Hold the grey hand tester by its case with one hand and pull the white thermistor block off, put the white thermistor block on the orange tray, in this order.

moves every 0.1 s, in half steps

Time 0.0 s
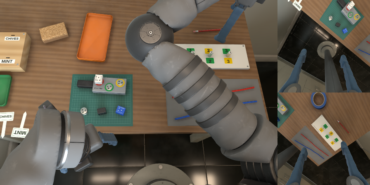C569 R577637362500600500551500586124e510592316 L473645265500600500588500548124e440571188

R500500500500500500462 L500500500500500500460
R486506497501498504500 L496510519505504502460
R464514490503496507500 L492526546514510503460
R437524481505492513500 L487546578524518506500
R415532474505490519500 L482560605534526506460
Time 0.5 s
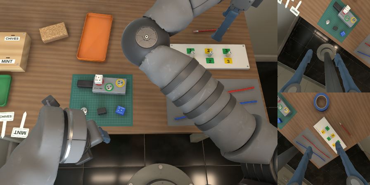C569 R572639360496600502549500587086e508592314 L472649271498600507590499543084e440574190

R401536469507488523500 L480570623540530509460
R394540467507486525500 L480574634544532509460
R391540466507486525500 L483578637544532509473
R391542466507486525500 L484578639546534508500
R392542468505486526500 L488578639547534510500
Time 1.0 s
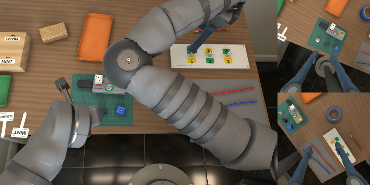C569 R552647354481598506541503591086e499594303 L468663296498594533597495522044e438587198

R390544469506486528500 L491578640547534510500
R392544468506486528500 L497578638547532510500
R392546468508486527500 L500578637547532510500
R392546468507486525500 L503572627544530509500
R394548467507486525500 L507564610538528509500
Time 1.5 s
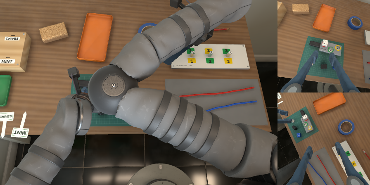C569 R531655348464593508532505595086e492598291 L468677321502582557600497500041e440606205

R394548467507486525500 L508546583528520506500
R396550467507486525500 L506528549519512506500
R394552469508488527500
R396552469508486527500e480546441
R404552472507488525500e488486451
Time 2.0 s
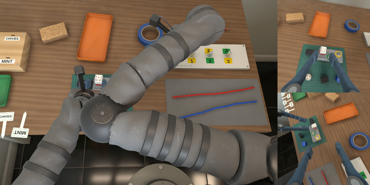C569 R511665342449585508522504597086e487607279 L469682329504576565600500493041e442615209

R409548474507488523500e499434462
R414546477506490521500e505408474
R414548477506490521500e506424483
R410554476508488522500e504454488
R407562475508488522500e501488491
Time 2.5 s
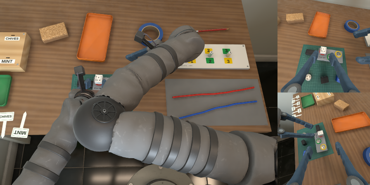C569 R495675338436576507514503599086e487596274 L469682329504575565600500493041e442616209

R410566476508486522500e496512495
R419566479506488521500e498518505
R433558482505490519500e502512516
R455540489e502502516
hold
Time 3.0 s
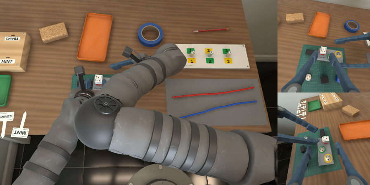C569 R481686335426568505507501600086e487598275 L469682329504575565600500493041e442616209

hold
R497504499
hold
hold
R491514499e503498507 L501512515
R483528500501500502500e502498512 L502522529499502498500
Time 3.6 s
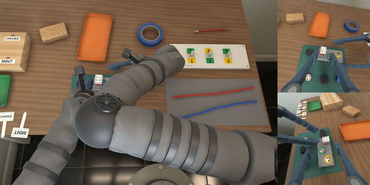C569 R481687334426567505507500600086e487597275 L469682330504575566600500493041e442616209

R475544501e502508510 L503536542
R472550500e497522503 L502542546
R472550500502502499500e495532498 L502544540
R475544501 L502542533
R481536501 L502534523
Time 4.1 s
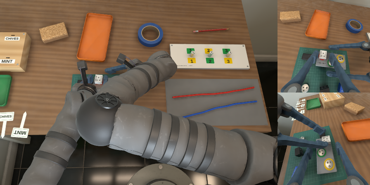C569 R476695335426567506507500600086e487601276 L469689337506576565600499492041e448622215

R487526500 L499528515
R492516501500500500500
L500510504
hold
R500502500500500500460 L500502500500500500460
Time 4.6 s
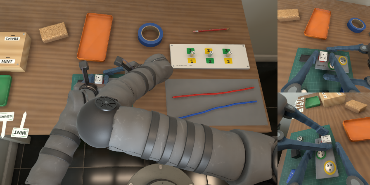C569 R474698335426567506507500600086e486604276 L469693339505576565600499492041e450625217

R500500500500500500460 L500500500
R500500500500500500460
R500500500500500500460
R500500500500500500460
R500500500500500500490
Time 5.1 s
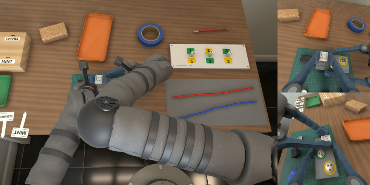C569 R474699335426567506507500600063e486604276 L469693339505576565600499492027e450625217

R500500500500500500490
R498508501500500500490
R498514501
R498516501
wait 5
R498518501 L502498499
R498522501 L502496499
L502490499
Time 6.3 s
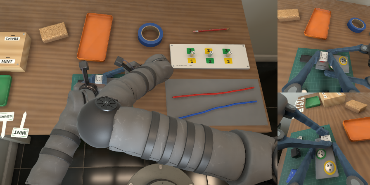C569 R474699335425566506507500600063e486604276 L469693339505576565600500492027e450625217

L502486499
L502478499
L502472499
L502462499
L502452499
L502444499
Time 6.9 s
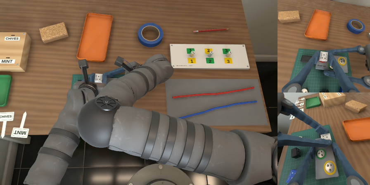C569 R474699335425566506507500600063e486604276 L469689339505575565600500492027e450622217

L498456501
L496472501
hold
L499494503
hold
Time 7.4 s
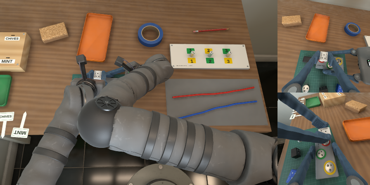C569 R474699335425566506507500600063e486604276 L469683339505576565600500492027e449618216

hold
hold
hold
hold
L497504503
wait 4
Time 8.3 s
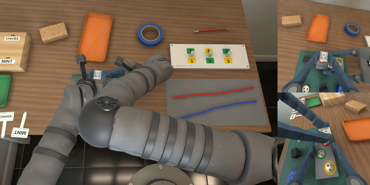C569 R474699335425566506507500600063e486604276 L469683339505576565600500492027e449619216

R500518500 L477500500500492500500
R500512500 L451498501500484500500
R500508500 L416500499500474500500
R499502498 L393502500500466500500
L378510499500462500500
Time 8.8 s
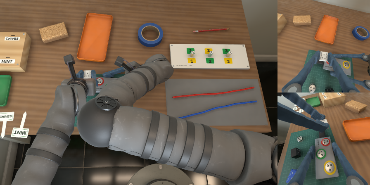C569 R474699335425566506507500600063e486604276 L458683339497576565600499505027e448618216

L373518499501458502500
L375532498501458502500
R500502500 L383546497501458502500
L403560498500462500500
L425566499500466500500
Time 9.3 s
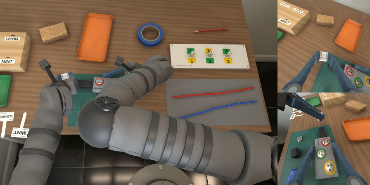C569 R474699335425566506507500600063e486604276 L436690339481576562595499531027e450621217

R500502500 L450564498501472502500
L470556499501478502500
L485542499501484502500
L494528500
L498516501500494500500
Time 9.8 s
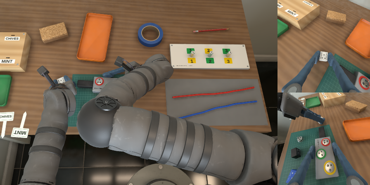C569 R474699335425566506507500600063e486604276 L431699339473575560591500542027e454627220

hold
hold
hold
R500502500499500498521 L500502500500500500517
hold
hold
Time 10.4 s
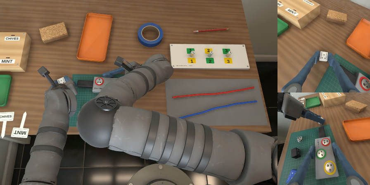C569 R474699335425566506507500600063e486604276 L431700339472575559590499543038e454627220

hold
hold
hold
R498496501 L499496498
R498484501 L503476486
R494468500e504458500 L504454466e454464464
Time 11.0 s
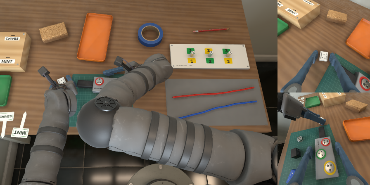C569 R474698335426567506507500600084e486604276 L431699338472575559590499543044e454627220

R484450502501496497500e510432498 L509434434e424442435
R469438503502492493500e511420489 L512424406e409428411
R453440505503484486500e514416486 L514426379e403422391
R438450506503478480464e511428479 L514432362e410424380
R426464509505474474500e506452476 L515440353e419432375
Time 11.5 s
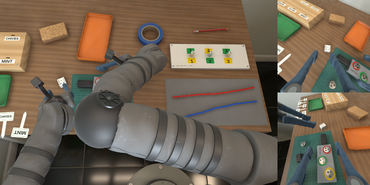C569 R468689335429570502501499600084e488591274 L433687322472575560590500543044e438615204

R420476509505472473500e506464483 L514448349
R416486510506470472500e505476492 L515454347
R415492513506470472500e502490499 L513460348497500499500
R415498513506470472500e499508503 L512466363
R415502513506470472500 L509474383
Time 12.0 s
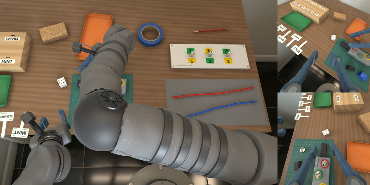C569 R452686337443582491481497598048e489586273 L435678294472575560590500543044e427605180

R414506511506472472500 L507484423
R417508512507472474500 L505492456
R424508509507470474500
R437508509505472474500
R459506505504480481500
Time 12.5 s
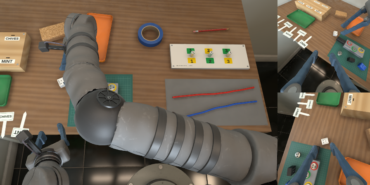C569 R437687339462591485462499592048e488594277 L436676284472575559590500543044e425602171

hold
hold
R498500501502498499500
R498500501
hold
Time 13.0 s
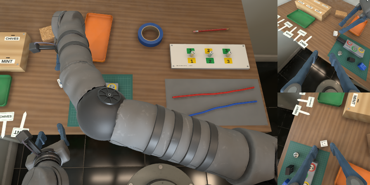C569 R435687340467593484457500590048e488597278 L436676284472576559590500543044e425602171

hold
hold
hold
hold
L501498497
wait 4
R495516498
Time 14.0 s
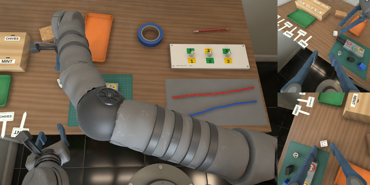C569 R435688340467593484457500590048e488597278 L436675284472576559590500543044e425602171

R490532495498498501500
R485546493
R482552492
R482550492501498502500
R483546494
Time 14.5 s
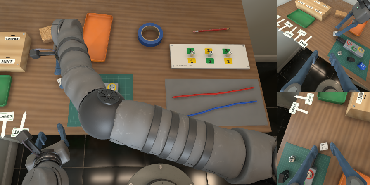C569 R432696338467593483456500590048e487602280 L436675284472576559590500543044e425602171

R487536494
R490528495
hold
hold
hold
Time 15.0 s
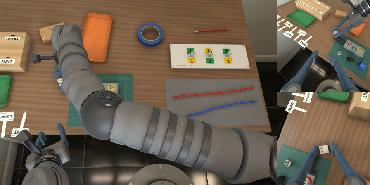C569 R430700337466593484456500590048e487606280 L436675284472576559590500543044e425602171

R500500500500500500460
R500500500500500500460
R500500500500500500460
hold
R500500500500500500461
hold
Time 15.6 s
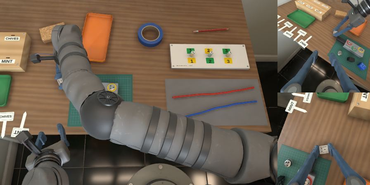C569 R430700337466593484456500590030e487606280 L436675284472576559590500543044e425602171

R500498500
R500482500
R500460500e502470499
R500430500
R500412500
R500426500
